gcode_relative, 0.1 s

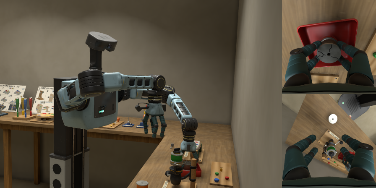R 433 -92 285, 1 1 -100, -80 60 0, 59, tips 19 -38 131, 19 38 131, -19 39 131, -19 -38 131. L 479 255 45, 0 0 -100, 95 32 0, 34, tips 18 25 130, 19 -25 131, -19 -25 131, -19 25 131. Base. Camera 998 -1328 614, -45 88 -12, 89 46 3

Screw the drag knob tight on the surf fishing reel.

T1 G91 G1 X0.0 Y0.0 Z0.0 A0.0 B0.0 C0.0 S60.0
T2 G91 G1 X0.3 Y0.3 Z0.3 A0.0 B0.0 C0.5 S19.7
T2 M100 (thumb) 0.2 7.1 2.0
T2 M100 (index) -1.5 -11.0 4.0
T2 M100 (middle) -1.5 -11.0 4.0
T2 M100 (ring) -1.5 11.0 3.5
